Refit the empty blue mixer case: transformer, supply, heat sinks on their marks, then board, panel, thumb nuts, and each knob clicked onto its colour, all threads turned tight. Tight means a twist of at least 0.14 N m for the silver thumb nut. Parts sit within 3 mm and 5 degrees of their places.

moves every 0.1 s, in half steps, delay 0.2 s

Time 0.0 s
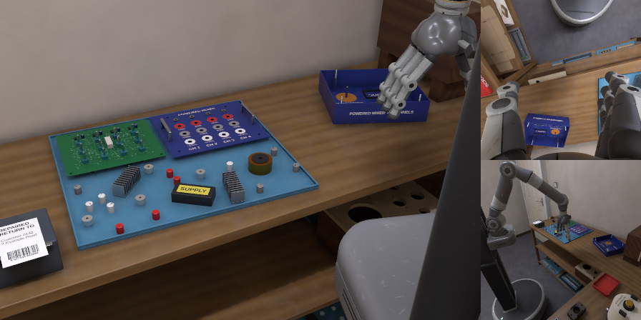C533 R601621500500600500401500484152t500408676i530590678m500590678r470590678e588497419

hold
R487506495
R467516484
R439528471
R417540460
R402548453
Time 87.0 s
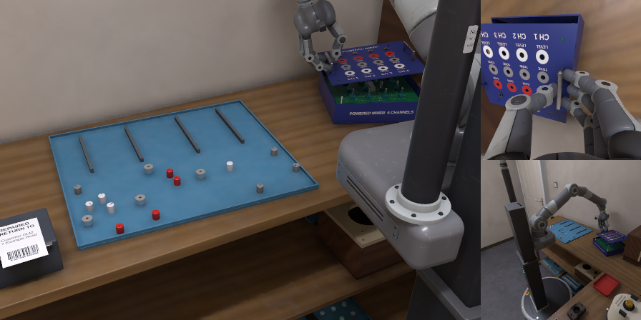C533 R570650618537593503408537493013t500486675i530511677m500522678r470510677e565542529

R504514502
R503506501
hold
hold
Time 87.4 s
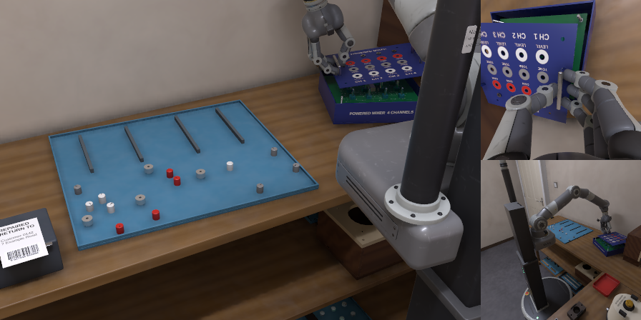C533 R574653620538592503408538494012t500486675i530511678m500522678r470510677e568546532

hold
hold
hold
hold
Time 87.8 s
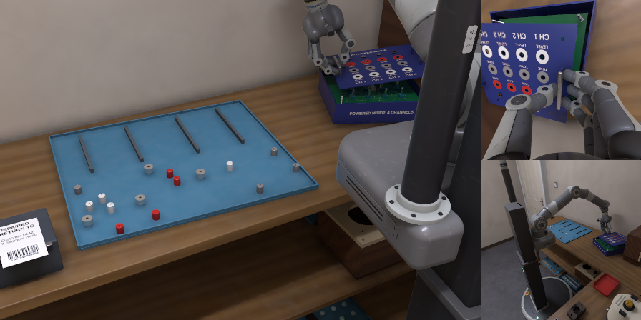C533 R574654620538592503408538494013t500486675i530511678m500522678r470510677e568546532

hold
R503492501499500506500
R503490501497500514500
R504490499497498514500
R503492501498498511500
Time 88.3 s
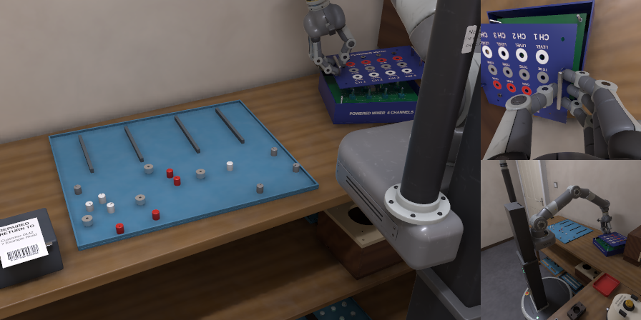C533 R574653620534594502406534494012t500486675i530511677m500522678r470510677e569545532

R502494499499500506500
R502496499
hold
hold
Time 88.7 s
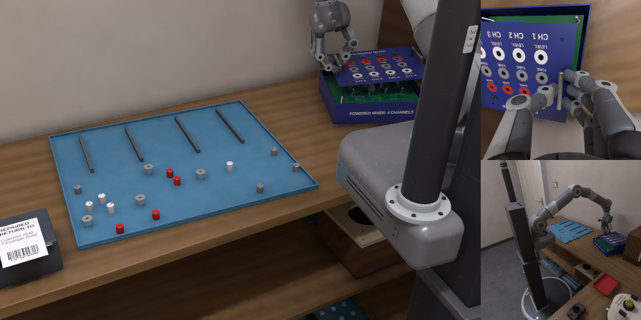C533 R575652620526597501404526493011t500487675i530511678m500521678r470510677e575543532

hold
hold
hold
hold
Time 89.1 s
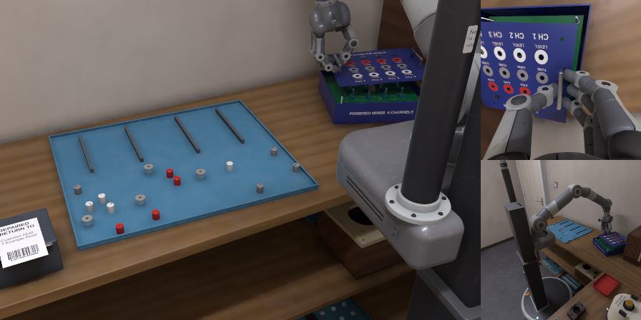C533 R575652620526597501404526493011t500487675i530511678m500521678r470510677e575543532

Rt500530483m500478491
R500496500
hold
hold
R497500488500500500500
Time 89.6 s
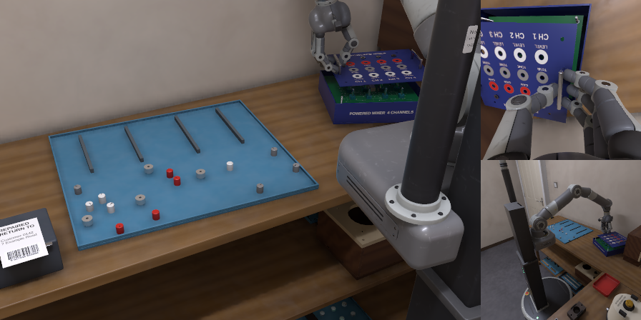C533 R575652620525597501403525493011t500487675i530511678m500521678r470510677e575543532

R492504474
R490504468498500501500
R489504469499500503500
R491504472
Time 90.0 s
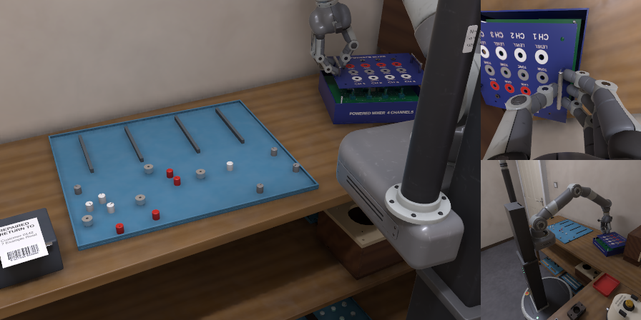C533 R574653618524597501403524494012t500486675i530511677m500521678r470510677e576541531

R491502477500500500500
R494500485
hold
hold
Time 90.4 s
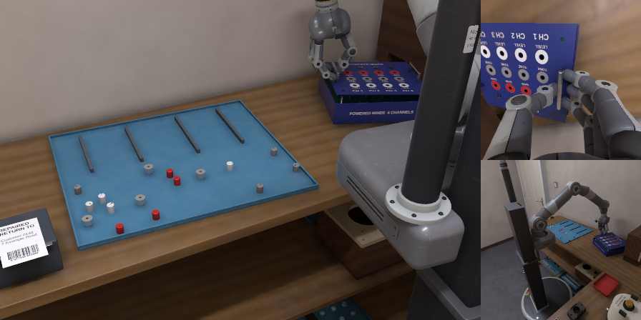C533 R572655612520598501402520493012t500486675i530511677m500521678r470510677e577537528

hold
hold
R500496500
R500498500
